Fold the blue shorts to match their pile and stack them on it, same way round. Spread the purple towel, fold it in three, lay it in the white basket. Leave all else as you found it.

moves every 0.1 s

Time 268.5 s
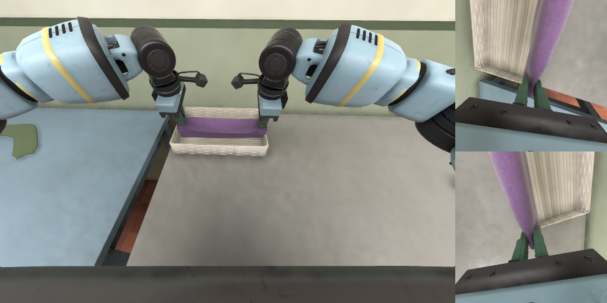C550 R526581347502598522505478597012e591534295 L462583349501598522495522403012e399531291 E500550

R495503519506500500500 L495502518506500500500
R496503519506500500500 L496502519506500499500
R496503519506500500500 L496503519506500499500e503500502
R496504520506499500500 L496504520506500500500
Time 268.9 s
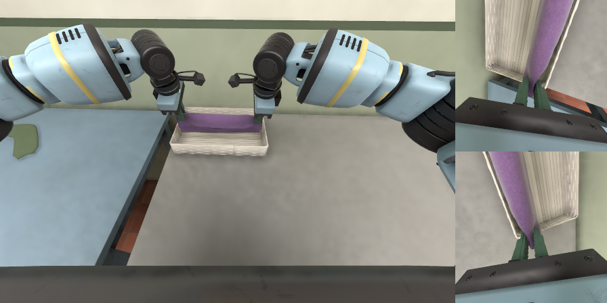C550 R524583356502596530505470595012e587536296 L460584358501596529495529405012e400532291 E500550

R497504521506499500500 L497504521506500500500
R498505521506500499500 L498505521506500500500
R498504522506500500500 L499503522507500500500
R500504522506500500500 L499504522507500499500
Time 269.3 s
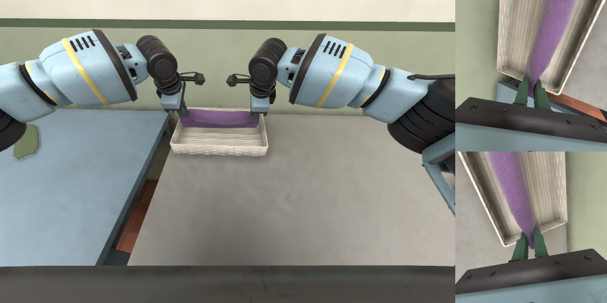C550 R523585365502593536505464593012e583538298 L459587367501593537495537407012e402534293 E500550

R501504522507500500500e493501503 L500504522506500499500
R500505523507500500500e492501502 L501504524506500500500e510502506
R501505524507500499500 L501505524506499500500
R501505524506500499500 L501504524507500500500
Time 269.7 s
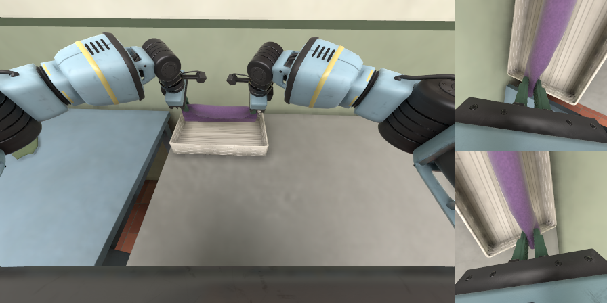C550 R523586375503590544504456590012e580538299 L459588377502590544496544410012e407535295 E500550

R500506524506500500500 L500507523507500500500
R500507523506500500500 L500507523506500499500
R501508521506500500500 L501507522505500499500
R501510519505500500500 L501510520505500500500
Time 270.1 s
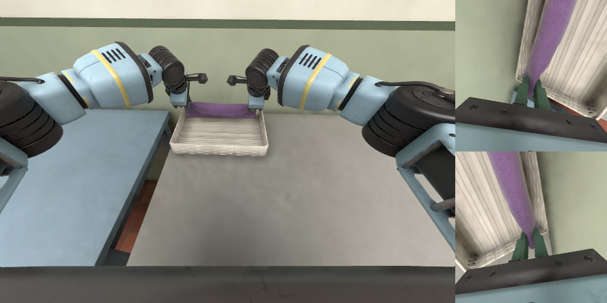C550 R524590385503586551504449586012e575541300 L460591387503586550496550414012e412539297 E500550

R501512518504500500500 L501512518505500500500
R500516516504500500500 L500516516504499500500
R500518514 L500518514
R501520507 L500520507
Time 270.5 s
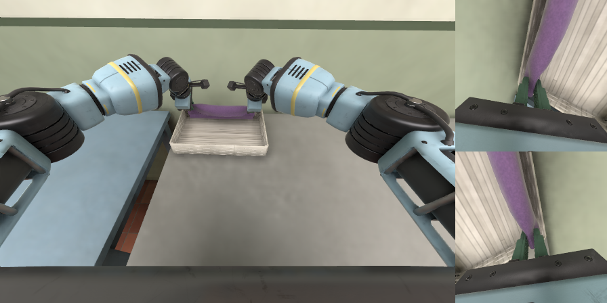C550 R524597391502585553504447584012e569546300 L460599393502585553496553416012e417544298 E500550

R500520499500500500500 L500519500500500500500
R499517490497500500500 L499516491497500500500
R500512484494500500500e504500501 L500512484493500500500
R500508481491500500500 L499509480490500500500e496497499
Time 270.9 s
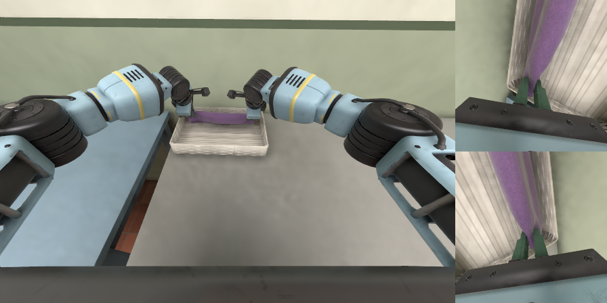C550 R524604386502588548504452588012e570549300 L460605388502588547496547412012e417547298 E500550

R499506479489500500500 L500508478489500501500
R499506479488500501500 L500506480488500501500
R500506481487500501500 L500506482488500500500
R500506483487500500500 L499505483488500500500
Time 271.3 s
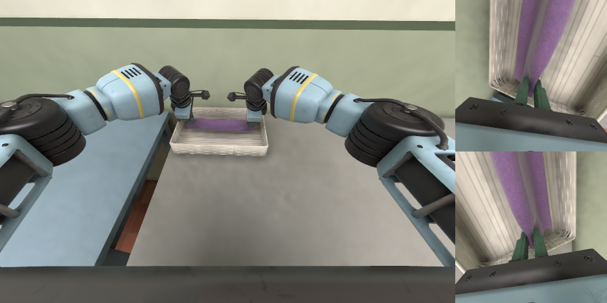C550 R524606379501594534505466594012e571549300 L460608381502594534496534406012e417546298 E500550

R499506484488500500500 L499506484488500501500
R499505486489500500500 L500506486489500501500
R500505487489500501500 L500505487489500500500
R500505487489500501500 L499505487489500500500
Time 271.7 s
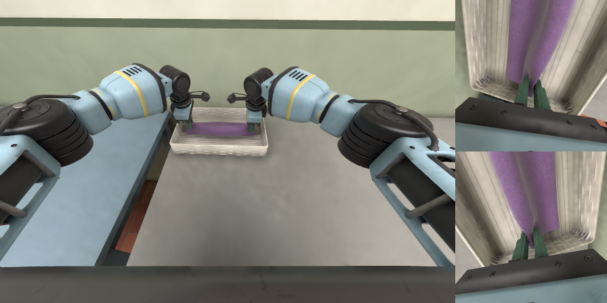C550 R523609372500599516505484599012e568550300 L459610374501599516496516401012e419547299 E500550

R500505488490500500500 L500505488490500501500
R500503490490500500500 L500504490491500501500
R500502491491500500500 L499502491491500501500
R500502491492500500500 L499501491491500500500
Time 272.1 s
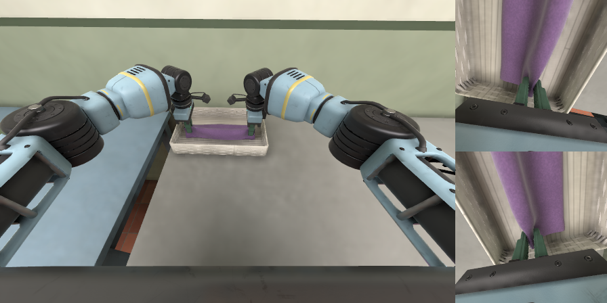C550 R523610368500600504505496600012e564551300 L459612370500600505496505400012e424548299 E500550

R500501492493500500500 L500501492493500500500
R500500495 L500501495496500500500
R500500498498500500500
L500500500499500500500
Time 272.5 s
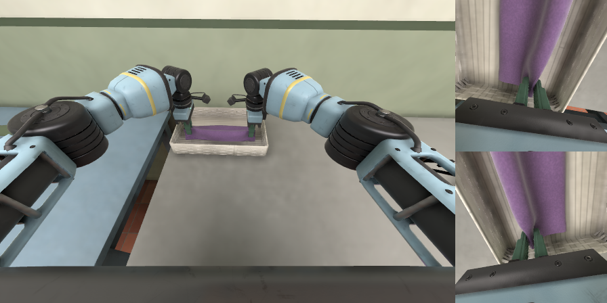C550 R523610366500600498505502600012e562551300 L459612368500600499496499400012e426549299 E500550

hold
R500500500
hold
R500500500
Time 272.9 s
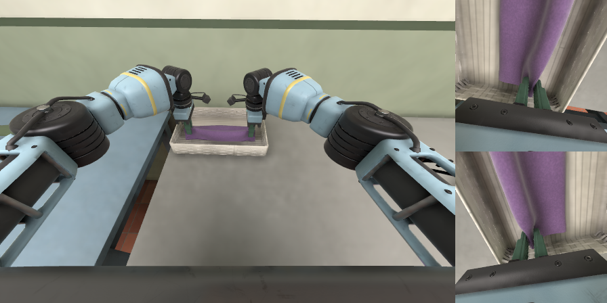C550 R523611366500600498505502600012e561551300 L459612368500600498495498400012e426549299 E500550

R500501502 L500500501
R501502503 L500501503
R501502504 L500502504499501501500
R500503505 L500503505
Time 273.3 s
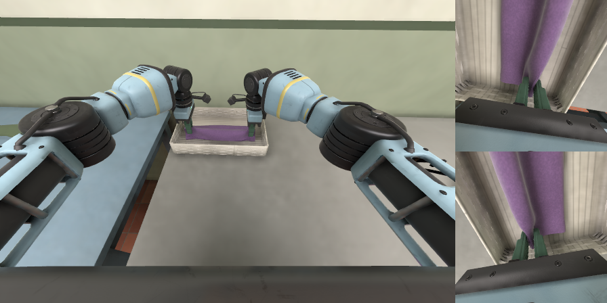C550 R523611368500600498505502600012e559551300 L459613370500600498495498400012e429549300 E500550

R500503506 L499504506
R500504506501500500500 L500504506501500500500
R500505506 L500504506
R501505505501500500500 L500505505501500500500
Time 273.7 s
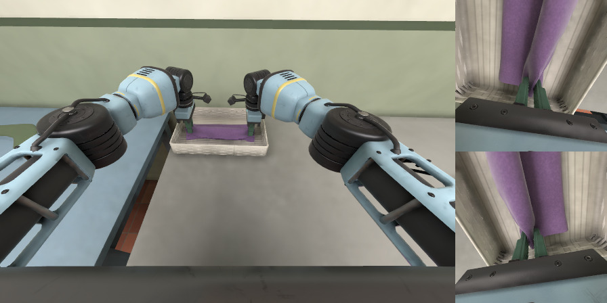C550 R523613370500600499505501600012e553552300 L459614372500600499495499400012e435550300 E500550

R500505504 L500506504
R501506504 L500506504
R500506503 L500505503
R500505501 L499505502
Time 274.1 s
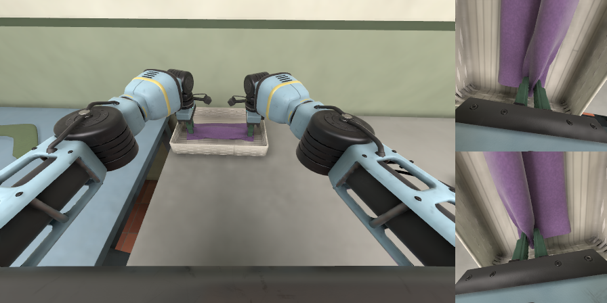C550 R523615372499600500505500600012e546553299 L459616374500600500495500400012e440552300 E500550

hold
L500503500
R501502501
hold
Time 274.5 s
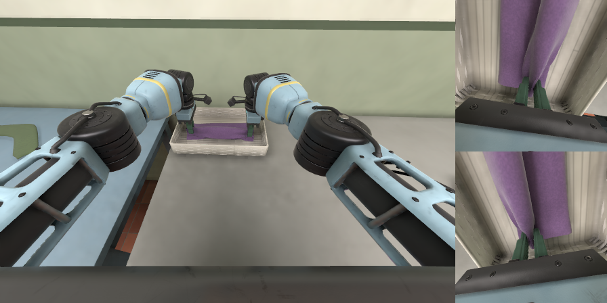C550 R523615372499600500504500600012e545553299 L459616374500600500495500400012e442552300 E500550

hold
R501502500500501499510 L499503500500500500510
R501502500500501500508 L499503500500500500508
R501502500500500500500 L499502500
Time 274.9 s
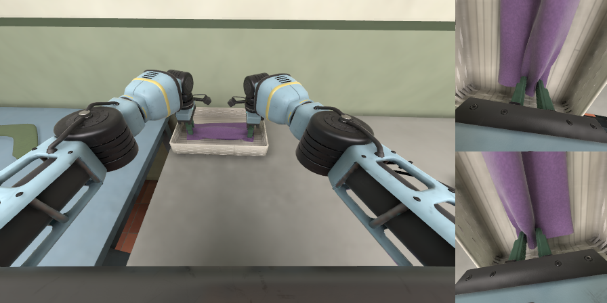C550 R523616372500600500505500600020e546553299 L459617374500600500495500400020e440552300 E500550

hold
hold
hold
L500503500
hold
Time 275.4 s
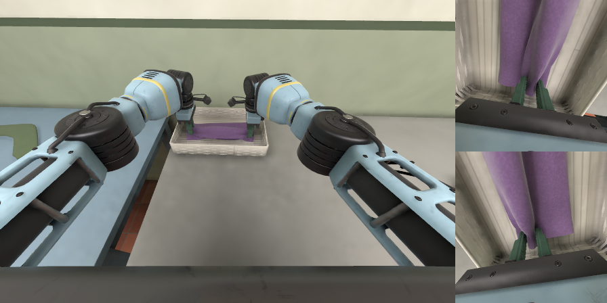C550 R523615372500600500505500600020e547553299 L459617374500600500495500400020e441552300 E500550

hold
L500502499
hold
hold
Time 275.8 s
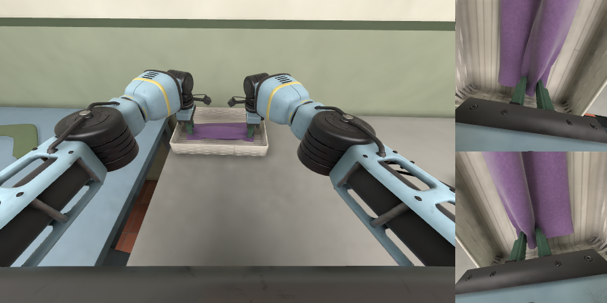C550 R523615372500600500505500600020e547553299 L459617374500600500495500400020e440552300 E500550

hold
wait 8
L500503500
hold
hold
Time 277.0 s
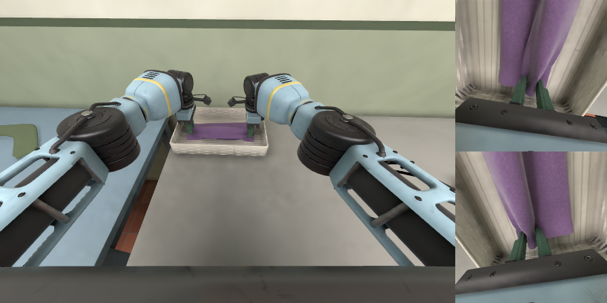C550 R523615372500600500505500600020e547553299 L459617374500600500495500400020e441552300 E500550

L500502499
hold
hold
hold
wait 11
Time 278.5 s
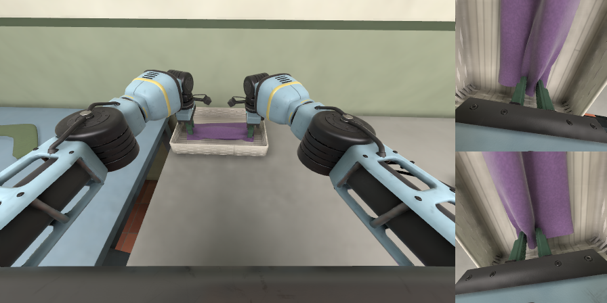C550 R523615372500600500505500600020e547553299 L459617374500600500495500400020e441552300 E500550

L500503499
hold
hold
hold
L500502500
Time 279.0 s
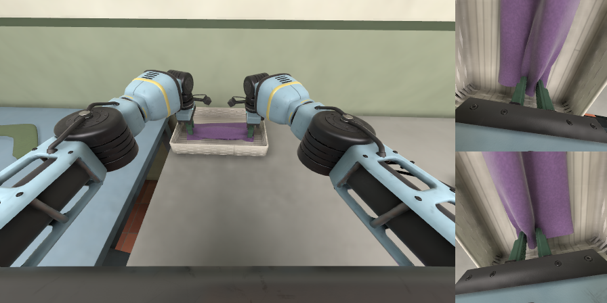C550 R523615372500600500505500600020e547553299 L459617374500600500495500400020e440552300 E500550

hold
hold
L500503499
hold
